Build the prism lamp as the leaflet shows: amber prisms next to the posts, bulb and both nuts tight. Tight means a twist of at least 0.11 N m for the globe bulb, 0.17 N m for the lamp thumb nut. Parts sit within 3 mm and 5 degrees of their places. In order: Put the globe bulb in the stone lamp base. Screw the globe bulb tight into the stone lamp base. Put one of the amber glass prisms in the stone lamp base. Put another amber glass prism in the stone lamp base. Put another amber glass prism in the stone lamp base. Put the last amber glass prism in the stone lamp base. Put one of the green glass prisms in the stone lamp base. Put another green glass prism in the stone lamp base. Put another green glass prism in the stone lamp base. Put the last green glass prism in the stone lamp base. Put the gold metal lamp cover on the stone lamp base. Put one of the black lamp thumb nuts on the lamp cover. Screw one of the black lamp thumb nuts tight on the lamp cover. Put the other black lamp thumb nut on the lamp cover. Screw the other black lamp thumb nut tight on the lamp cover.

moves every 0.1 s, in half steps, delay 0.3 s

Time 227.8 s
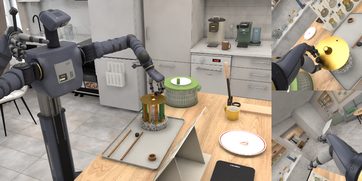C523 R408553492592513462463495407096t515488623i521606624m504606625r487607622l472604602e330612512 L522666630500600500422500563033t515477624i524429625m506429625r490460566l478461560e486610726

L500500500502396500500e539478399
L500500500502396500500e532478399
L500500500502396501500
L498502500503396503500e518480407
L498504500501396504500e508454407
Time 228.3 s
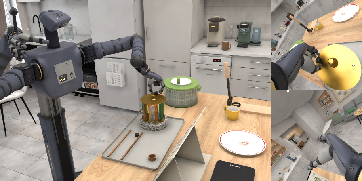C523 R408553491592513462463495407096t515488623i521606624m504606625r487607622l472604602e330613512 L522666630500600499403500475033t515477624i524429625m506429625r490460566l478461560e496607707

L500502500502402501500e500448418
L500504500502418500500
L498506500500442500500e500492459
L499506502500470502500
hold
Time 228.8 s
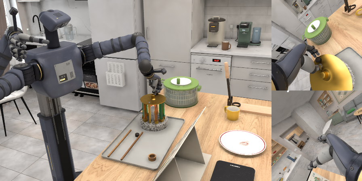C523 R408553491592513462463495407096t515488623i521606624m504606625r487607622l472604602e330613512 L522667630500600500461500408033t515477624i524429625m506429625r490460566l478461560e499598684

hold
hold
Lt500496500i500504500m500504500
hold
Lt500496500m500504500
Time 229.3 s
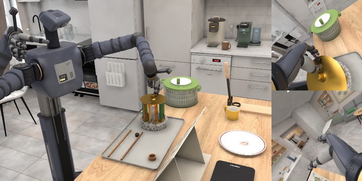C523 R408553492592513462463495407096t515488623i521606624m504606625r487607622l472604602e330613512 L522668630500600500480500402033t515477624i524429625m506429625r490460566l478461560e499597679

L500500500t500496500i500504500m500504500
Li500504500m500504500
Lt499497500m500504500
Lt499497500i500499500m500504500
Lt500496500m501500500
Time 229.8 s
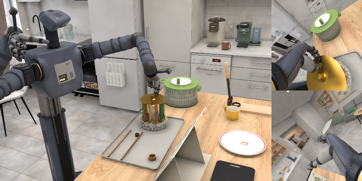C523 R408553492592513462463495407096t515488623i521606624m504606625r487607622l472604602e330613512 L522668630500600500480500402023t516472624i524434625m506435625r490460566l478461560e499597679

Lt500499500i499501500m500501500
Lt500496499i499504500m500503499r500500499l501500499
L500500500500506500500r500500497l501500497
L500500500500528500500
L500500500500552498500t500496499r500500497
L500498500500578498500i500503499r500500497l500500498e495486545
L502500500500596500500l500500498
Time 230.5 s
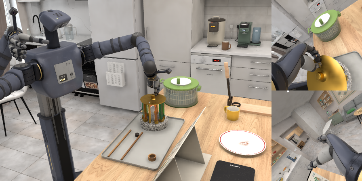C523 R408553492592513462463495407096t515488623i521606624m504606625r487607622l472604602e330613512 L522668630500600500478500402019t515470624i524435626m506437625r490460565l479461559e499597679

L502500500500602500500t500495499r500500497l500500498e490494573
L500498498500602500500t501494498m500503498l500499498
L500500498500604500500t501493498i499503499m500504498r500499497l501499498
L501500498500604500500l501499498
L500498498500604500500r500499498l500499498
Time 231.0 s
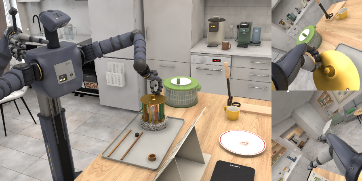C523 R408553492592513462463495407096t515488623i521606624m504606625r487607622l472604602e330613512 L522668630500600500419500441018t515470624i524436625m506437625r490460561l479461555e497595692

L500498498498602500500m500503499r500499498
L500498498498596500500
L500498498498592499500
L499498496500584498500r500499499l500499499
L499498496500576500500
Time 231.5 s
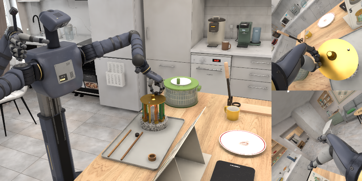C523 R408553492592513462463495407096t515488623i521606624m504606625r487607622l472604602e330613512 L522668631499600501405499532018t515470624i523436625m506438625r490459557l478459552e491602717

L500498498500572500500
L500498498498572500500
L499498496500574500500e508514492
L499498496500578498500
L500498498500586500500e524516465
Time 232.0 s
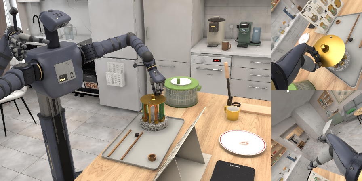C523 R408553492592513462463495407096t515488623i521606624m504606625r487607622l472604602e330613512 L522668631500600501453499588018t515470624i523436625m506438625r490458556l478458551e486607726

L498498499500592500500
L497500497500600500500
L497498497500604500500
L497498497502606501500t498492498m500501500r499499500e536496406
L497498497502602501500
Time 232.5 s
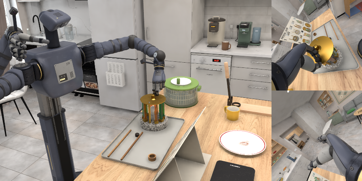C523 R408553492592513462463495407096t515488623i521606624m504606625r487607622l472604602e330612512 L523668631501600500525500597018t516470624i523436625m506438625r490458556l478458551e490610720

L498498499502586500500
L498498499502566500500
L496498499504538499500
hold
hold
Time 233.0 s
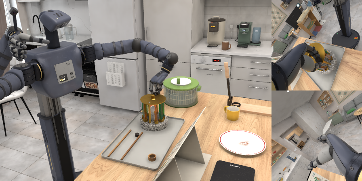C523 R408553491592513462463495407096t515488623i521606624m504606625r487607622l472604602e330613512 L523668630500600498593500536018t516470624i523436625m506438625r490457556l478458551e499611695

hold
L498498499502498501500t498494498i500502499
L498498499502494501500t499498500i500501500m500501500
L498494499502476500500t500501500i500499500m500499500
L496490499502452500500t500502500i500498500m500498500e492490541
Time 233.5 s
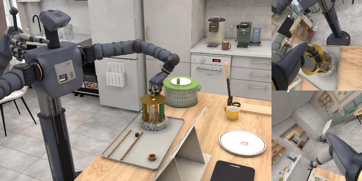C523 R408553492592513462463495407096t515488623i521606624m504606625r487607622l472604602e330613512 L523668630500600499597500526018t516470624i523436625m506438625r490457556l478458551e499611694

L497490503502426500500t500503500i500496500m500496500e482488568
L497494505502406500500t500503500i500495500m500495500e473494587
L499498504500398500500t500504499m500493500r500502503l501502502
L499498502500398500500t499503499r500501503l500501503
L499500502500402500500t499502500i500499500r500502506l501502506
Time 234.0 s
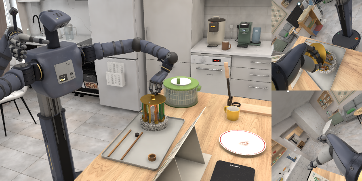C523 R408553491592513462463495407096t515488623i521606624m504606625r487607622l472604602e330613512 L523666630500600500582500557024t516474625i524434625m506436625r490457556l478458551e498610702

L498502500500408500500r500501503l500501503
L498500500498414500500r500500502e472492544
L498500500498420499500r500500502l501501503
L500500500500422498500l501501504
L500502500500422500500r500500502l501501503
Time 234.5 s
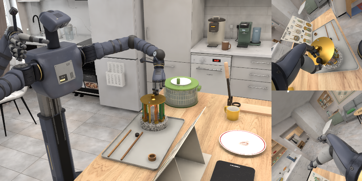C523 R408553492592513462463495407096t515488623i521606624m504606625r487607622l472604602e331613512 L522666630500600501506499600033t515478624i524430625m506429625r490459562l478460556e489610722

L500498498500424500500r500500502l500500501
L500500500500420500500
L500500500500412500500
L502500500500404500500r500501501
L501500498500398500500
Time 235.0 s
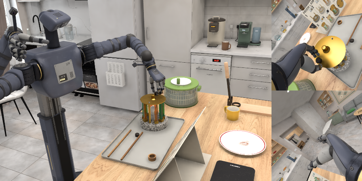C523 R408553492592513462463495407096t515488623i521606624m504606625r487607622l472604602e330613512 L522666630500600500433500575033t515478625i524430625m506429625r490459564l479461559e486609726

L501500498500396500500
L500502500502396501500
L500502500502396501500e533482401
L500500500502396501500
L500500500502396501500e517478405
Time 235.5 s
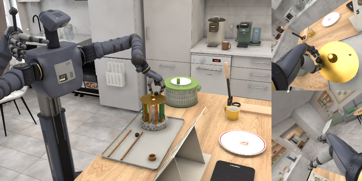C523 R408553492592513462462495407096t515488623i521606624m504606625r487607622l472604602e330613512 L522666630500600499400500494033t515478625i524430625m506429625r490460566l478461559e496606707

L496504501503396503500e508460409
L498502500502400501500e500452419
L500504500502418500500e499474438
L500506500500442500500
L498506500500470502500
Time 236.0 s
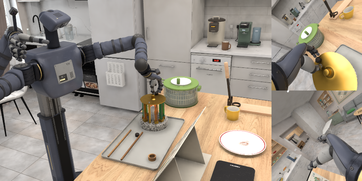C523 R408553492592513462462495407096t515488623i521606624m504606625r487607622l472604602e330613512 L522666630500600499439499421033t515478625i524430625m506429625r490460566l478461559e499601688

hold
hold
hold
Lt500494500i500504500m500505500
hold
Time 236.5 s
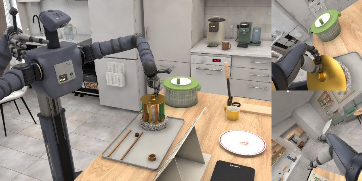C523 R408553492592513462463495407096t515488623i521606624m504606625r487607622l472604602e330613512 L522668630500600500480500402033t515478625i524430625m506429625r490460566l478461559e499599679

Lt500494500i500504500m500505500
Lt500495500i500504500m500505500
Lt500495500i500504500m500505500
Lt500496500i500505500m501505500
Lt500498499i500501500m500501499
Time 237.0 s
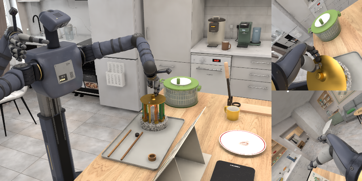C523 R408553491592513462463495407096t515488623i521606624m504606625r487607622l472604602e330613512 L522667630500600500480500402024t515472625i524433625m506434625r490460566l478461559e499599679

Lt500494498i499502499m500503498r500500499l500499499
L502500500500506500500t500491497i499503499m500504498r500500497l501500497
L502500500500528500500i499504499l501499497
L500498502500552500500t501492498i500505499r500500497
L500498502500578500500m500505498r500500497l501499498e495482545
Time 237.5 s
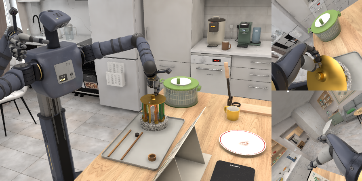C523 R408553492592513462463495407096t515488623i521606624m504606625r487607622l472604602e330613512 L522668630500600500479500402018t515469624i524435625m506436625r490460565l478461559e499599679

L502498501500596500500l500500498
L502498500498602499500i499504499r500500497l500500498
L502498500498602499500e484502584
L502498500500604500500t501491498r500499497l500499498
L501498498500604500500
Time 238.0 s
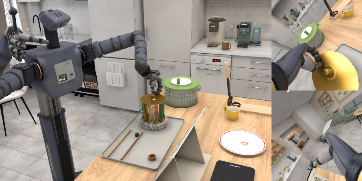C523 R408553492592513462463495407096t515488623i521606624m504606625r487607622l472604602e330612512 L522668630500600500425500434017t515469624i524436625m506437625r490460561l479460555e498596688

L501498498500604500500t501492498i500503499m500503499l500499498
L500498498500602498500t501494498i500502499m500502499r500499499l500499499
L500498498500596498500t502493498r500498500
L499498496498592500500t501492498m500503499
L499498496498586500500t501491498i499503499r500499500
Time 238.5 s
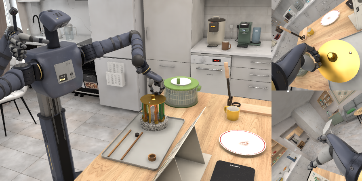C523 R408553492592513462463495407096t515488623i521606624m504606625r487607622l472604602e330613512 L522668631499600501403499523018t515470625i524437625m506438625r490459558l478459552e492600713

L499498496498578499500r500499499
L499498496500574498500t501490498
L499498496500574500500t501491498l500500499
L499498496500576500500
L500498498500578500500e517518477
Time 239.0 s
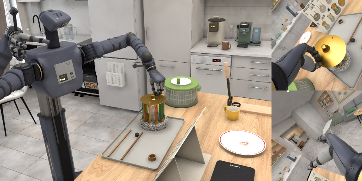C523 R408553492592513462463495407096t515488623i521606624m504606625r487607622l472604602e330613512 L522668631500600500448500585018t515470624i523436625m506438625r490457557l478458552e486607726

L498498499500586500500
L497500497500594500500
L497498497500600500500
L497498497500604502500
L495500497502606501500
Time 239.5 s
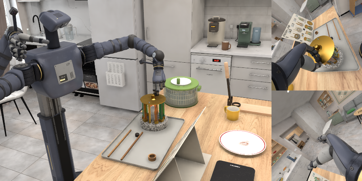C523 R408553492592513462463495407096t515488623i521606624m504606625r487607622l472604602e330613512 L523668631501600500518500598018t516470625i523436625m506438625r490457557l478458551e489610722

L496498499502600500500t498491497r499500499
L496498499502584500500
L496498499502562501500
L496498499502534501500
hold
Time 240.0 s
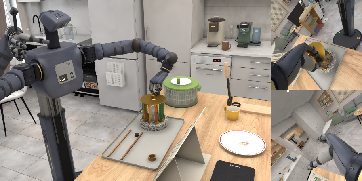C523 R408553491592513462463495407096t515488623i521606624m504606625r487607622l472604602e330613512 L523668630501600499589500546018t517470624i523436625m506438625r490457556l478458551e498611701

hold
Lt498494498i500502499m500502499
L496498501504494499500t500498500i500501500m500501500
L496494501502474500500t500501500i500499500m500499500e497492521
L498490500502452500500t500502500i500497500m500497500
